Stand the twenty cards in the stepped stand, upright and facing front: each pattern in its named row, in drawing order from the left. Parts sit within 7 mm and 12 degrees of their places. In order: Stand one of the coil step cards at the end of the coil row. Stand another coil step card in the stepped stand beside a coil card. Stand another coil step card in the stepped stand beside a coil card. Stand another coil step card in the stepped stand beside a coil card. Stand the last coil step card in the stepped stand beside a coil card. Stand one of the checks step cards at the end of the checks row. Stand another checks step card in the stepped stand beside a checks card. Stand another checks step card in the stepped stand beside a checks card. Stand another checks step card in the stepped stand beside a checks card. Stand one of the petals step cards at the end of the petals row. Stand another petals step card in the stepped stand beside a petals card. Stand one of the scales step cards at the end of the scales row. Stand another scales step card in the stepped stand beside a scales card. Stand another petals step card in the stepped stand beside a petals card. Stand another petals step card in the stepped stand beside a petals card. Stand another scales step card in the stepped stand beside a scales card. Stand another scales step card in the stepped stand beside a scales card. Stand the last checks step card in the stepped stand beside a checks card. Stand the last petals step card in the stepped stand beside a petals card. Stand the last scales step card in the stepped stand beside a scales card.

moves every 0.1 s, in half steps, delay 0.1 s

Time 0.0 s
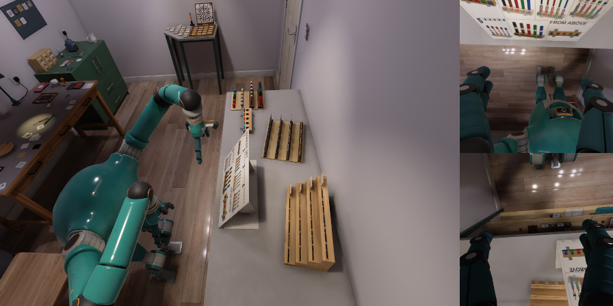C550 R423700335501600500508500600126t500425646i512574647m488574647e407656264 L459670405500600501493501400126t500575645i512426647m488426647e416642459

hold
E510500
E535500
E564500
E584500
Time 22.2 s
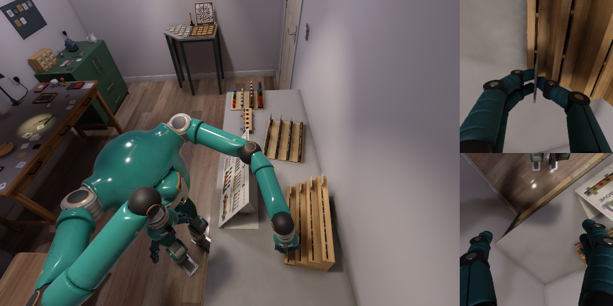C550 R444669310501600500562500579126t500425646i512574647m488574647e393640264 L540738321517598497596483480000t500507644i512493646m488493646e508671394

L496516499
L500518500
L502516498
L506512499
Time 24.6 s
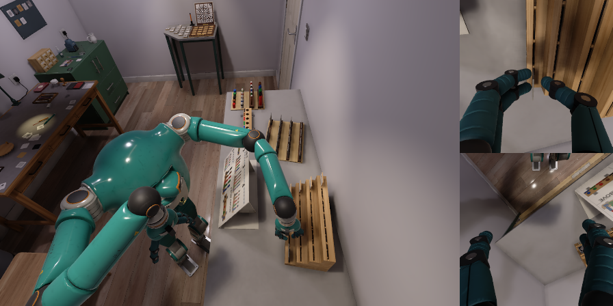C550 R444669310501600500562500579126t500425646i512574647m488574647e393640264 L542729335517599497597483481013t500516645i512485646m488485646e512666406

L508496606
L506496606
L506496606502500502500
L508498606
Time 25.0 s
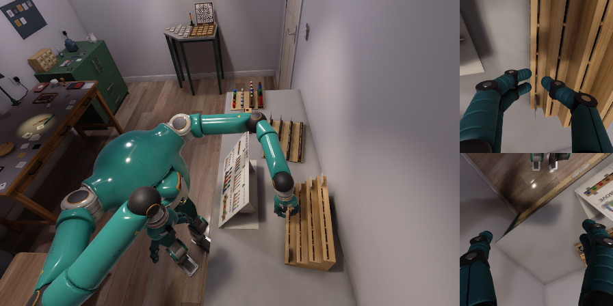C550 R444669310501600500562500579126t500425646i512574647m488574647e393640264 L544728358516599497597483480013t500516645i512485646m488485646e516662430

L508500606502502502500
L508500606
L508500608500500502500
L508500606500500502500
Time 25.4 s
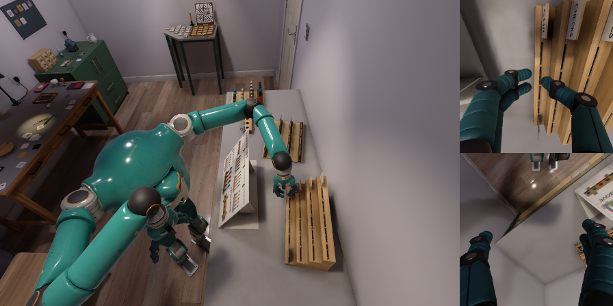C550 R444669310501600500562500579126t500425646i512574647m488574647e393640264 L546728382515599497597484479013t500516645i512485646m488485646e513659451

L508500606
L508500606502502502500
L508502606
L508502606500502502500
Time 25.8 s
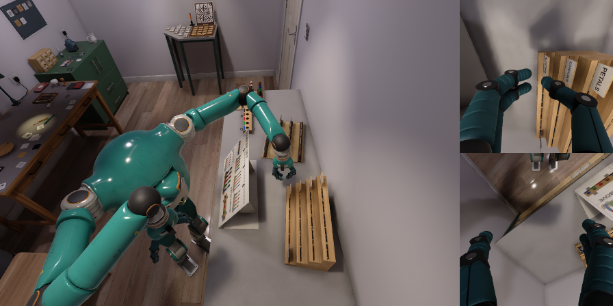C550 R444669310501600500562500579126t500425646i512574647m488574647e393640264 L548728405514599497597486478013t500516645i512485646m488485646e505654469

L508500606
L508500606500500502500
L508500606
L508500606
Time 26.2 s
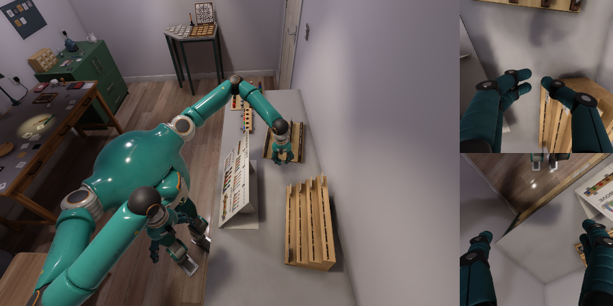C550 R444669310501600500562500579126t500425646i512574647m488574647e393640264 L550728429513599497597487478013t500516645i512485646m488485646e495648482

L508500606502502502500
L508500606
L508498606
L508498608
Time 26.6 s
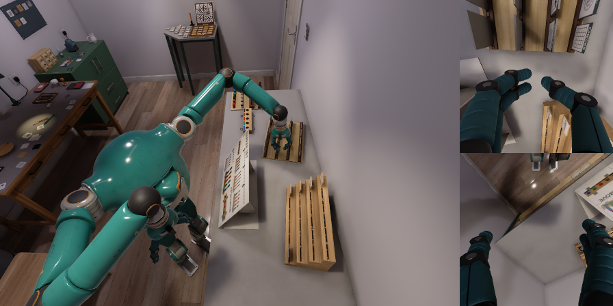C550 R444669310501600500562500579126t500425646i512574647m488574647e393640264 L552728452512599497597488477013t500516645i512485646m488485646e486642489

L508498606
L508500606500502502500
L508504606
L509510604
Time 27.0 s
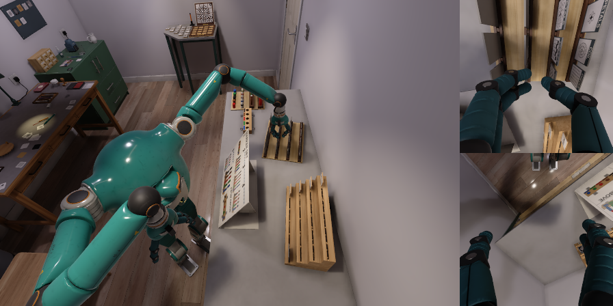C550 R444669310501600500562500579126t500425646i512574647m488574647e393640264 L554728476510599497597489476013t500516645i512485646m488485646e481638491

L506522596
L506534584
L504538555
L502532527
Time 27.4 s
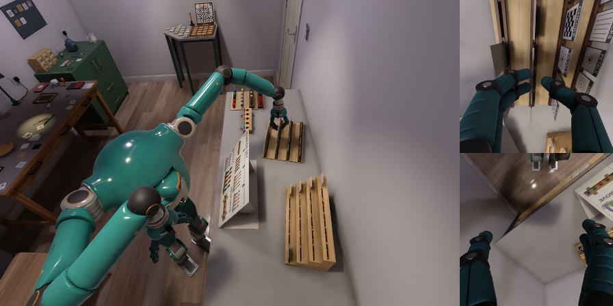C550 R444669310501600500562500579126t500425646i512574647m488574647e393640264 L555734496510599497597489476013t500516645i512485646m488485646e482640491

L501520508
hold
hold
hold
hold
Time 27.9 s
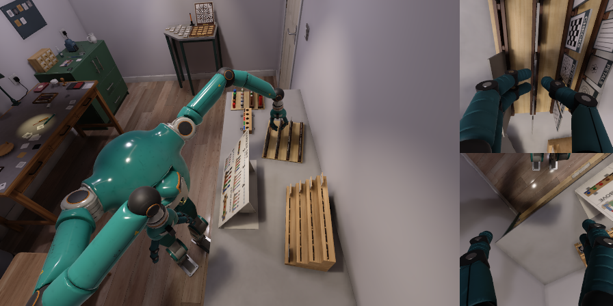C550 R444669310501600500562500579126t500425646i512574647m488574647e393640264 L555737497510599497597489476013t500516645i512485646m488485646e484642491

L500518498502500500500
L500536498t500497500i500503500m500503500
L500540498t500496500i500504500m500504500
L502528500m500504500
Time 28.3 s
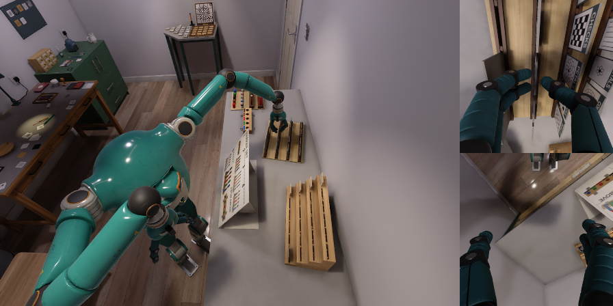C550 R444669310501600500562500579126t500425646i512574647m488574647e393640264 L555742497510599498597490476011t500514645i512486646m488486646e485644490

L502514500t500496500i500504500m500504500
L502504500500502500500t500496500i500504500m500504500
Lt500496500i500504500m500504500
Lt500496500i500504500m500505500
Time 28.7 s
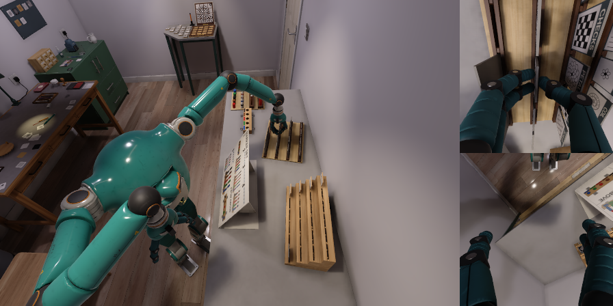C550 R444669310501600500562500579126t500425646i512574647m488574647e393640264 L556745497510599498596490475002t500510645i512491646m488491646e487646490

L500496500t500501500i500499500m500501500
L498484500t500490495i500508496m500508496
L498466500t500479488i500516492m500516492
L498436500t500472482i500522488m500521488
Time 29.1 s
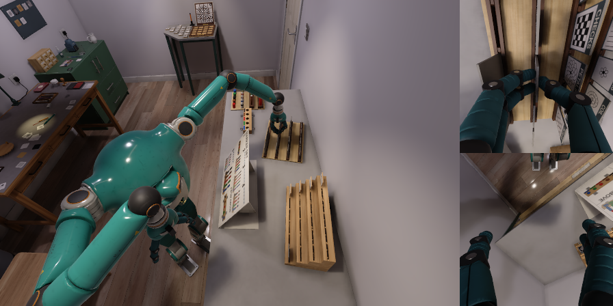C550 R444669310501600500562500579126t500425646i512574647m488574647e393640264 L555742497510599498596490475000t500508645i512492646m488493646e486645490

L498414498t500474483i500521489
L499404494m500521488
L498408486500500502500t500475484
L497430463
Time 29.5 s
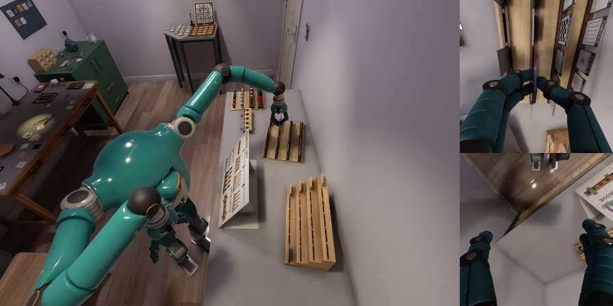C550 R444669310501600500562500579126t500425646i512574647m488574647e393640264 L555724496510599498596490475000t500507644i512493646m488493646e481638492

L497456437
L497476413500500502500
L495488400500498502500
L494498392499498504500
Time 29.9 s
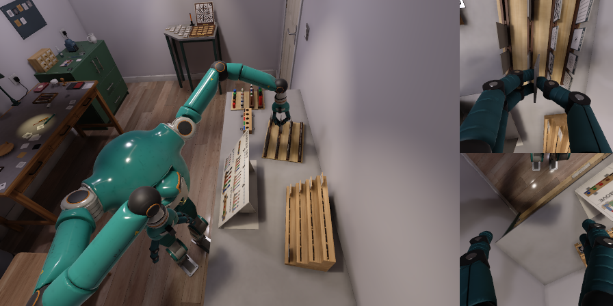C550 R444669310501600500562500579126t500425646i512574647m488574647e393640264 L555715481509600498597491476000t500507644i512493646m488493646e478634492

L494504392
L496510392500500502500
L496512392500500502500
L496514392499498504500
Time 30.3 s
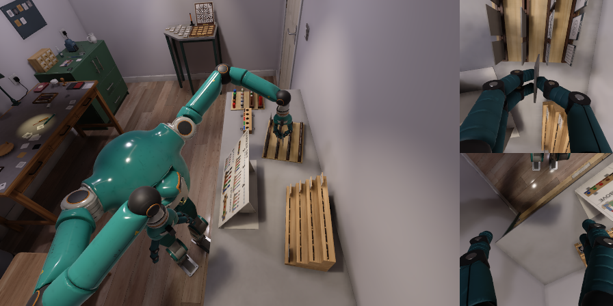C550 R444669310501600500562500579126t500425646i512574647m488574647e393640264 L553716457508600498597492476000t500507644i512493646m488493646e482637490

L496516394499498504500
L496516394499500504500
L496516394501500504500e553540459
L496514392
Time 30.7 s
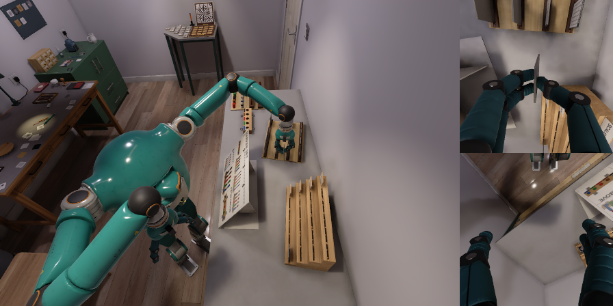C550 R444669310501600500562500579126t500425646i512574647m488574647e393640264 L552719434505600499597495477000t500507644i512493646m488493646e492646485

L496512390500498502500
L496514394499498504500
L496512394
L496510392500498502500
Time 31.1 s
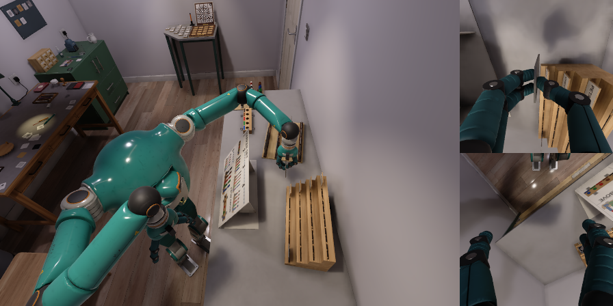C550 R444669310501600500562500579126t500425646i512574647m488574647e393640264 L551722410502600499597498478000t500507644i512493646m488493646e504655473

L496508392502498502500
L496508392501498504500
L496508392
L496508394500500502500
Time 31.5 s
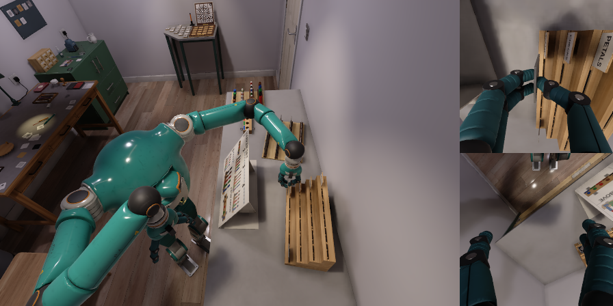C550 R444669310501600500562500579126t500425646i512574647m488574647e393640264 L550724386500600500598500479000t500507644i512493646m488493646e512662454

L496508394500500502500
L496510392
L496512392500498502500
L496514394
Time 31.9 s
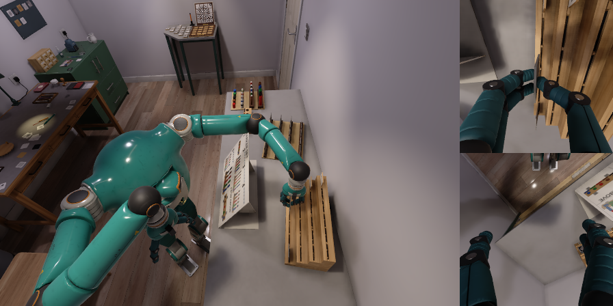C550 R444669310501600500562500579126t500425646i512574647m488574647e393640264 L549726363498600500598502479000t500507644i512493646m488493646e516667433

L496516394500500502500
L495524400
L497534415500500500500
L498538445
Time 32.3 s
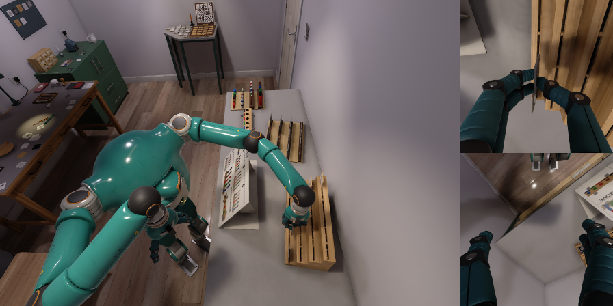C550 R444669310501600500562500579126t500425646i512574647m488574647e393640265 L547731341496600501598504480000t500507644i512493646m488493646e513670408

L500534476
L503520494
Lt500476485i500522488m500522488
L500500500
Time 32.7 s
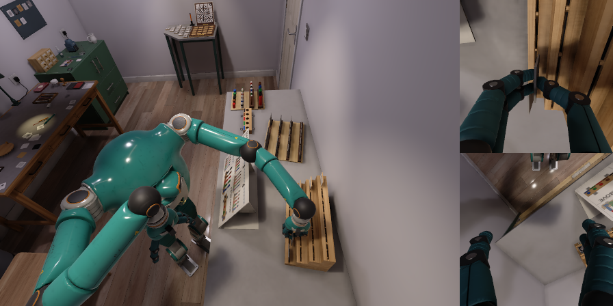C550 R444669310501600500562500579126t500425646i512574647m488574647e393640264 L547736335497600501598503480000t500507644i512493646m488493646e509673398

hold
L500502502
L496508501501498504500
L492514501501498506500
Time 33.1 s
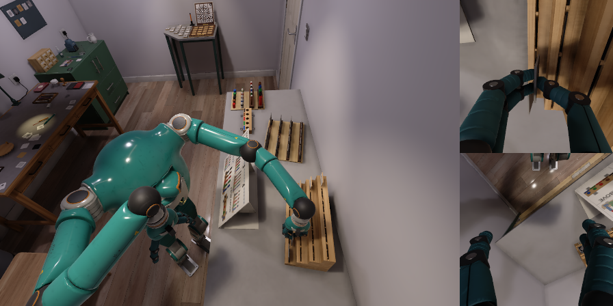C550 R444669310501600500562500579126t500425646i512574647m488574647e393640264 L547737335497600501598504480000t500507644i512493646m488493646e509673398

L494516501
L498516502
L498516500
L498518500
